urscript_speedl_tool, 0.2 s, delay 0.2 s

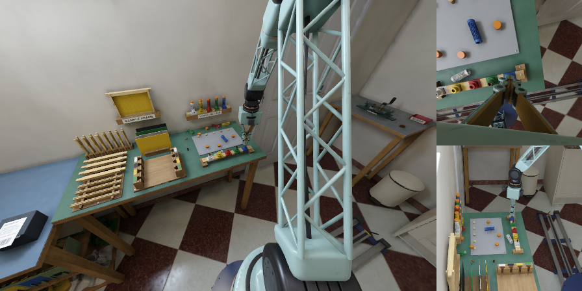R 183 624 755, 0 100 0, 100 0 3, 0. Camera 710, 0 66 75, 100 0 0

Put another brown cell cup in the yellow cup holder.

speedl(in_tool([0.013, -0.248, 0.002, 0.01, -0.02, 0.20]), a=5)
rq_move(217)
